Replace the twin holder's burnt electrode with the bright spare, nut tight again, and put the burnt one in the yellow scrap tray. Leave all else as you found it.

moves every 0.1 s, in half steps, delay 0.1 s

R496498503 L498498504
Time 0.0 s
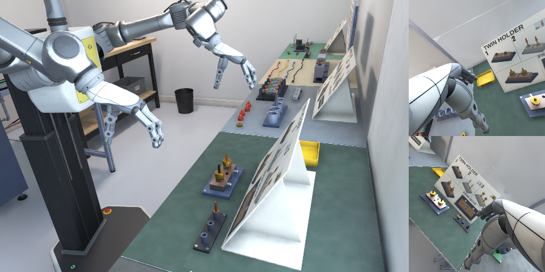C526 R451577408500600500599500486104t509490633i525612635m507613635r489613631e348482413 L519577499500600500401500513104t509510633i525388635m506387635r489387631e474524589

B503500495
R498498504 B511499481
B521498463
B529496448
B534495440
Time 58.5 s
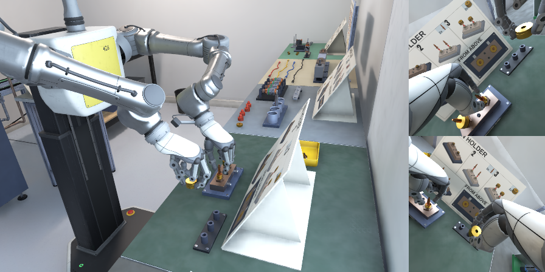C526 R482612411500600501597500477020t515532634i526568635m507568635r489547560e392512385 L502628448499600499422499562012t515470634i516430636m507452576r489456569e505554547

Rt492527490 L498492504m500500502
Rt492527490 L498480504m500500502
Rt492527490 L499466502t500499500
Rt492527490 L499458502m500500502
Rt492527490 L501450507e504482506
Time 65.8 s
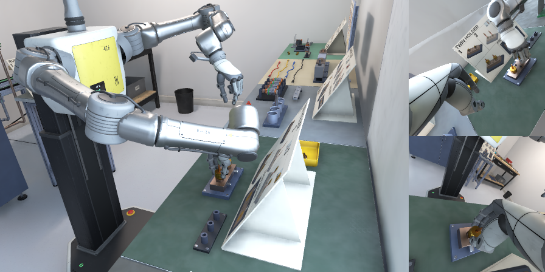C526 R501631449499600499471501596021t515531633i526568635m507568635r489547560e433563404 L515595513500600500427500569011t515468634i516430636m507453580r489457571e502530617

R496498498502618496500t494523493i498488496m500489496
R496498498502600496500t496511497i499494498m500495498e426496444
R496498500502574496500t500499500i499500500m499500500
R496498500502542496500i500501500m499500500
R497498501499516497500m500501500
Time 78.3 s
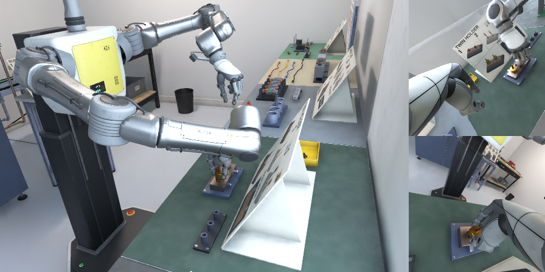C526 R501632448499600499467501594021t516532634i526569635m507569635r489546560e434564405 L516595513500600500428500569011t515468634i516430636m507453580r489457571e502530617

R495498497502620496500t500519494
R496498498502606496500t500510497i499495498m500495498
R496498500502580496500t500499500i500499500m500499500
R496498500502548496500i500501500m500501500
R497498501501522498500
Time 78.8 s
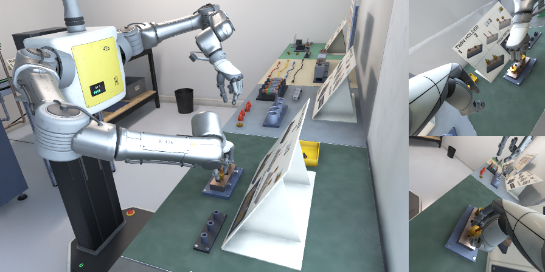C526 R501632448499600500547500588024t515530634i526571636m507570636r489546560e417561391 L516595513500600500427500569011t515468634i516430636m507453580r489457571e502530617

Rt500500499i500501500m500501500
Rt500499500i500501500
Rt499495500i500505500m500505500r500500501
R497498501499496497500t499493500i499507499m500508499r500498505
R497498501499480497500t499495500m500506499r500499506
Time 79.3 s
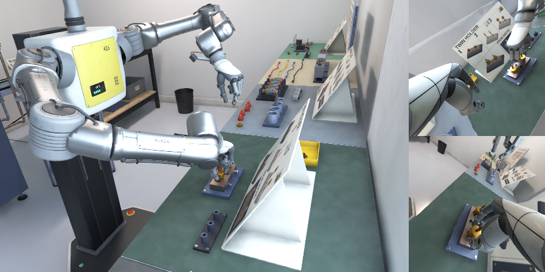C526 R501632448500600500549500587033t515526634i526576636m507576636r489546561e416560391 L516595513500600500428500569011t515468634i516430636m507453580r489457571e502530617

R497498501500458500500i499502500r500499506
R500500500499426502500r500499506
R502500501499398502500m500499500r500499505
R501500503500382500500
R500498504500380500500
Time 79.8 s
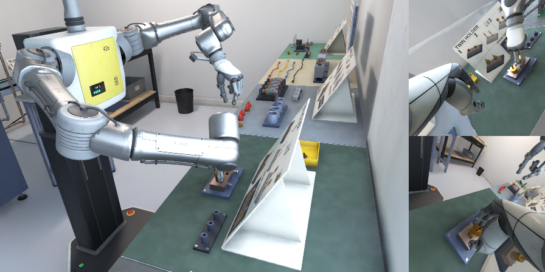C526 R501632448501600501478499598038t514524634i525578635m507578635r489544570e430565402 L516595513500600500427500569011t515468634i516430636m507453580r489457571e502530617

R498496504497380501500
R498496504496378500500
R498496504496380500500
R498496504495380502500
R496496503495380502500
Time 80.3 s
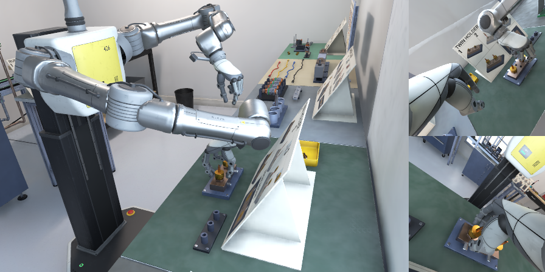C526 R501632449501600501403501524038t514524634i525578635m507577635r489544571e449559424 L516595513500600500427500569011t515468634i516430636m507453580r489457571e502530617

R496496503497378501500
R497496501497380501500
R496496498496380500500
R496496498496378498500
R496496498498380499500
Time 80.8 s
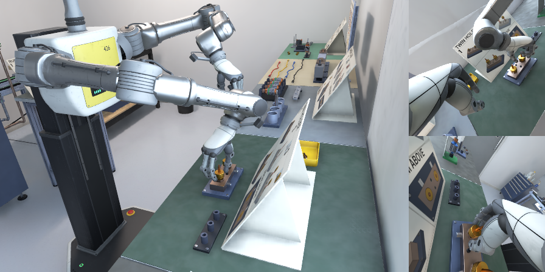C526 R501632449500600501436501424038t514524634i525578635m507577635r489544571e453546428 L516595513500600500427500569011t515468634i516430636m507453580r489457571e502530617

R496496500498380499500
R494496499498380499500
R495498497500380500500
R496498498500382500500
R496498498500382500500e455454448
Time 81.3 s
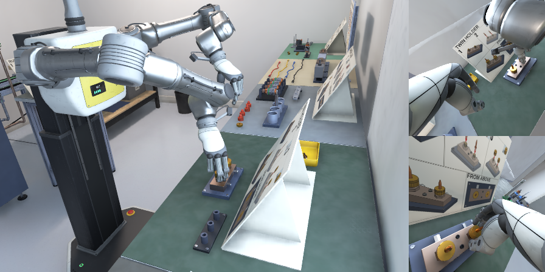C526 R501632449500600500541500409038t514524634i525578635m507577635r489544571e446531418 L516595513500600500428500569011t515468634i516430636m507453580r489457571e502530617

R496496498501382498500
R495496497501382498500
R496498495503384499500i500499500
R497498496503402499500t500503501i500495500m500496501e458470467
R499496497503428499500t501507501i500492500m500493501
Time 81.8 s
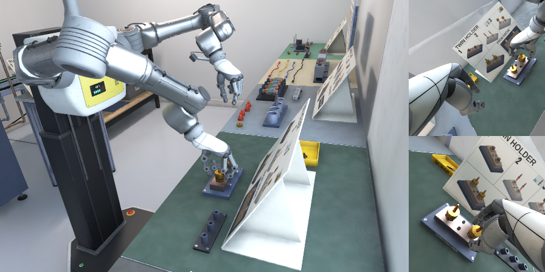C526 R500632449499600499600501490036t514524634i525576636m507577635r489544571e433521405 L515595513500600500427500569011t515468634i516430636m507453580r489457571e502530617

R501496498503460499500t502510500i500490500m500490500
Rt502511500i500495500m500489500
R498498499t500501499i500498499m500498499
Rt500508498i499496499m500497498r500500499
Rt501515495i499492498m500494496r500500497
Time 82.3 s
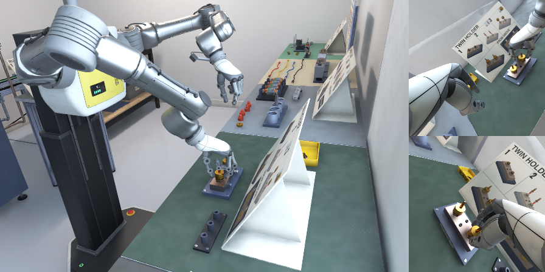C526 R501632449500600500600500508024t515531634i526571636m507571636r489544571e431519405 L516595513500600500427500569011t515468634i516430636m507453580r489457571e502530617

R496498500500520500500t501514496i499492498
R497498501500544500500t501515496i499490497m500491497r500500497
R497498501500574500500t501516496m500490497r500500497e523532512
R497498501500602500500t501518495i498489497m499489496r500500497
R499498502498618499500t502520493i498488496r500500497
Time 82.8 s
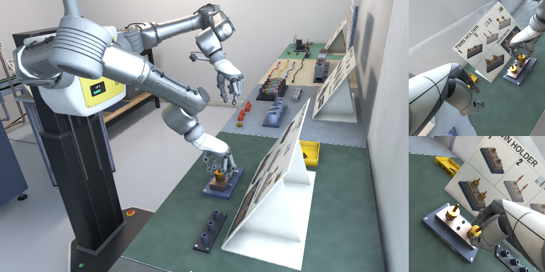C526 R501632449500600501591501458021t516532634i526570636m507570636r489544566e435525407 L516595513500600500427500569011t515468634i516430636m507453580r489457571e502530617

R499498502498622499500t502521493r500501497e565538565
R499498502497622501500t502521493r500501497
R499498502497620501500t502521493m500490496r500501497
R499498502499620502500t502521493r500501498
R497498501500620500500t502521493
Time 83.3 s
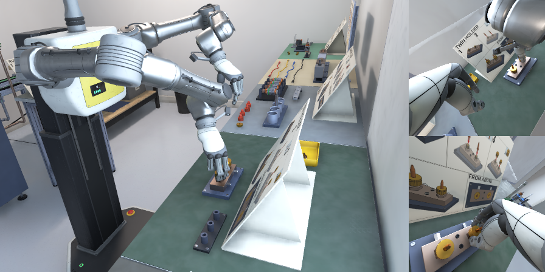C526 R501632449500600501503501400021t515532634i527569635m506569635r489545561e449536422 L516595513500600500427500569011t515468634i516430636m507453580r489457571e502530617

R497498501500622500500t502521493r500501499
R500498500499620502500t502521493
R498498499499618502500t502521493e515546532
R498498499500618500500t502521493i497489497
R498498499500618500500t502521493
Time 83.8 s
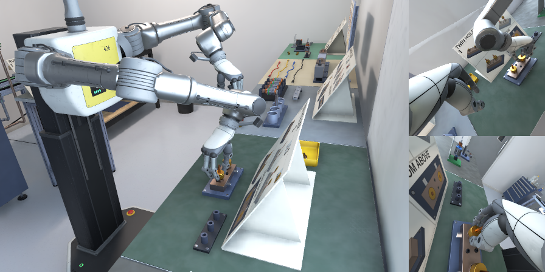C526 R501632449500600500412500453021t516532634i527569635m506569635r489546560e454550429 L516595513500600500427500569011t515468634i516430636m507453580r489457571e502530617

R498498499501620498500t502521494
R496498498501618498500t502521494
R496498498501618498500t502520493
R496498498500618500500t502521493
R496498498501620498500t502521493
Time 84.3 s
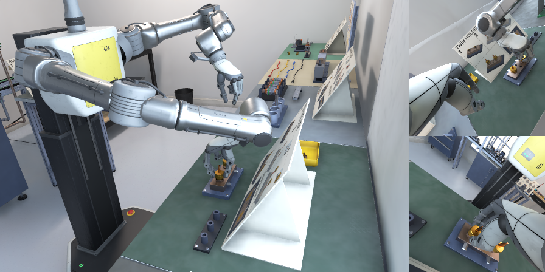C526 R501632449500600499419500558021t515532634i526569636m506569635r489546560e446561419 L516595513500600500428500569011t515468634i516430636m507453580r489457571e502530617

R496498498501620498500t502521493
R496498495501618498500t502521493
R493498496504606497500t502522493m500492497
R496498498504588497500t502521493m500490496
R496498500502570496500t502521493
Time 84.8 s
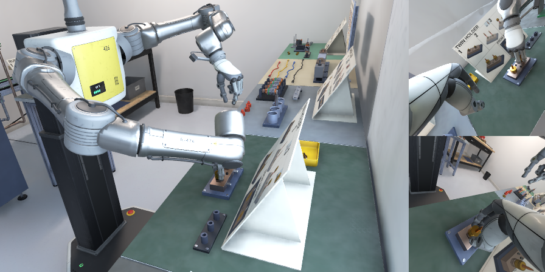C526 R501632448498600500505500600021t516532634i526569636m506569635r489546560e425564398 L515595513500600500427500569011t515468634i516430636m507453580r489457571e502530617

R496498498500554496500t502521493
R498498499501532498500t502521493
R498498499501512498500t502521493
Rt502521493m499488495
Rt502521493
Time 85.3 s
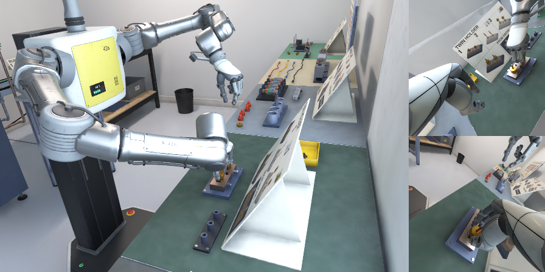C526 R501632448499600501530500595021t516532634i526569636m507571636r489546560e419563393 L516595513500600500427500569011t515468634i516430636m507453580r489457571e502530617

Rt502523492i498488496m499486494
R500498500499508497500t504534486i497482494m499481492
R500498500498518499500t504537484i497481493m499479491
R498498499498526499500t504537483
R501498498499530497500t504537483m500479490
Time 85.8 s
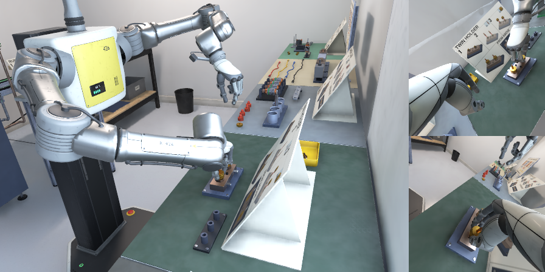C526 R500632449499600501541500591019t516533634i527567635m506571636r489546560e417562392 L515595513500600500428500569011t515468634i516430636m507453580r489457571e502530617

R501498498499532497500t504536484
R501498498496532498500t504536484m499478490
R503498499496530498500t504536484
R502498496499526497500t504536484i495485494
R502498496499522497500t504536483
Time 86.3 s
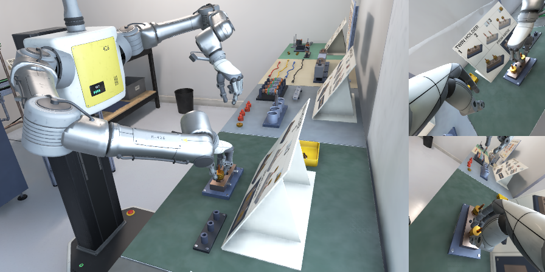C526 R500632449499600501564500577019t516533634i528566635m506571636r489546560e414557389 L515595513500600500427500569011t515468634i516430636m507453580r489457571e502530617

R502498496498520499500t504536484i495484494
R501498498498514499500t504536484i496482493
Rt504536483
Rt504537483
Rt504537483
Rt504537483
R499498497496508498500t504537483
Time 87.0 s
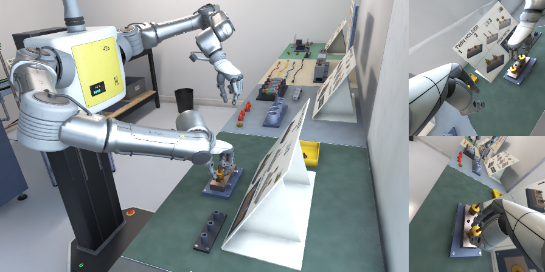C526 R500632449499600501571500570020t516533634i526568635m506570636r489546560e414554389 L516595513500600500427500569011t515468634i516430636m507453580r489457571e502530617

R499498497496518498500t504537483
R499498497498524499500t504537483
R499498497498528499500t504537483
R500498496498524499500t504537484
R502498496498516499500t504536484i497484494
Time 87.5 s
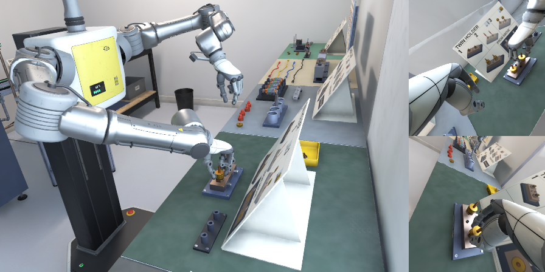C526 R500632449499600501583500556019t516533634i526566635m506571636r489546560e416546389 L515595513500600500427500569011t515468634i516430636m507453580r489457571e502530617

R498500513500508500500t504536483e539436525 Le501500498
R498500504498510499500t504537483e564382551
R501496489496510498500t504537483i498489496m500478490e549400545
R502496487t504537483
Rt504537483
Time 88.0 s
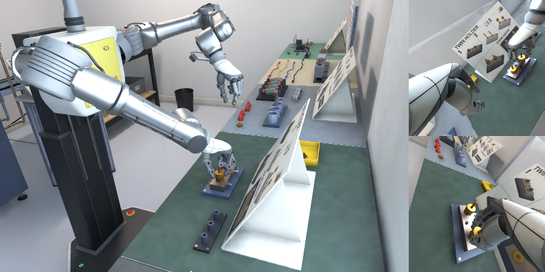C526 R500632450499600501588500548018t516533634i526564634m508571636r489546560e424528396 L516595513500600500427500569011t515468634i516430636m507453580r489457571e502530617

Rt504537483
Rt503532486i497490496m497481491
Rt501514496i499496499m498491497
Rt500499500i500499500m500499500
R502498492496500498500i500501500m501500500
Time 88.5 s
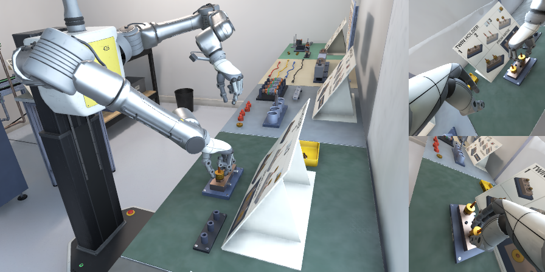C526 R500632450499600501588500547019t516532634i527564635m508572636r489546560e425528397 L516595513500600500427500569011t515468634i516430636m507453580r489457571e502530617

Rt500499500m501500500
Ri499499499m500501500
Rt500500499i499499499m500503500
Rt499496499i499504499m500506499r500499502
Rt499492499i499509499m499507499r500499506
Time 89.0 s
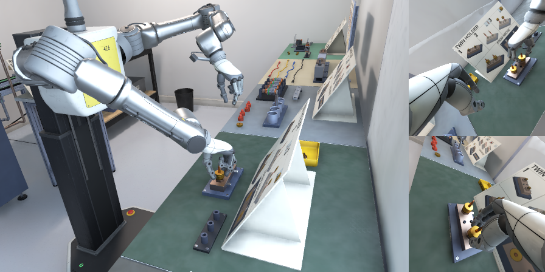C526 R501632448500600501588500547027t515529634i527569635m509574636r489546560e425526397 L516595513500600500428500569011t515468634i516430636m507453580r489457571e502530617

Rt499491500i499512500m498506499r500497507
R496498500t499495501i499509501m498503500r500498507
Rt500499501i499503501r500499505
Rt500499500i500501500m499501500
R496488503500492500500t500497500i500502500m500503500r500500502
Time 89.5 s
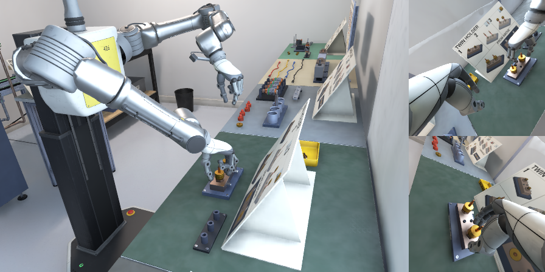C526 R501632448500600500588500547044t514521634i526581635m507581635r489543570e425526397 L516595513500600500427500569011t515468634i516430636m507453580r489457571e502530617

R496474503500484500500i500503500m500503500
R497462501500478500500
R498452499500474500500
R498442499500468500500
R497436501500464500500
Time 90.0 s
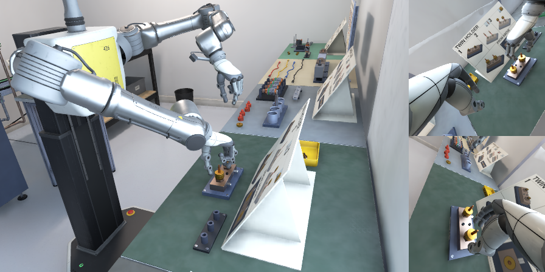C526 R501623448500600499578500563049t513518634i526583635m507583635r489543571e417533391 L516595513500600500427500569011t515468634i516430636m507453580r489457571e502530617

R491426495502458501500
R481418488502454501500
R471420478502456501500
R463430472500460500500
R468448475500470500500
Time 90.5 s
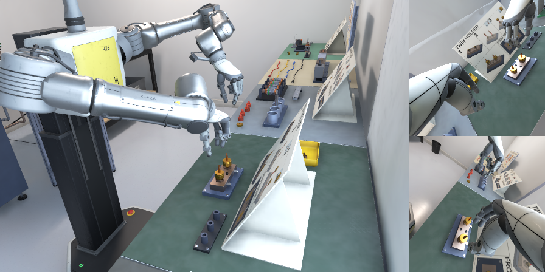C526 R496603445500600500548500588049t513518634i526584635m507583635r489543571e410533387 L516595513500600500428500569011t515468634i516430636m507453580r489457571e502530617

R477466484501482503500
R488484494501492503500
R496494498
hold
hold
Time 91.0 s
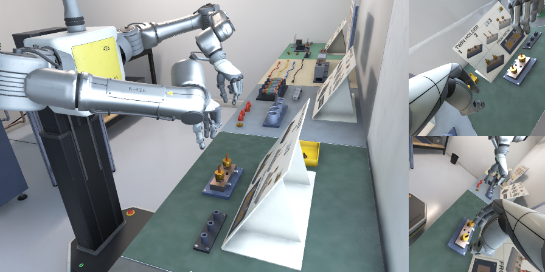C526 R492597441500600500537499593049t513518634i526584635m507583635r489543571e408532386 L516595513500600500427500569011t515468634i516430636m507453580r489457571e502530617

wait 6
R496498503
hold
hold
hold
hold
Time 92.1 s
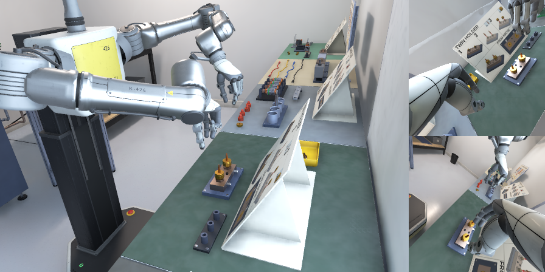C526 R492597442500600500537500593049t513518634i526584635m507583635r489543571e408532386 L516595513500600500427500569011t515468634i516430636m507453580r489457571e502530617

hold
hold
hold
hold
hold
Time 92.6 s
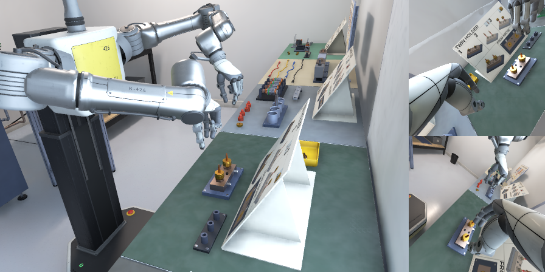C526 R492597442500600500537500593049t513518634i526584635m507583635r489543571e408532386 L516595513500600500427500569011t515468634i516430636m507453580r489457571e502530617

done
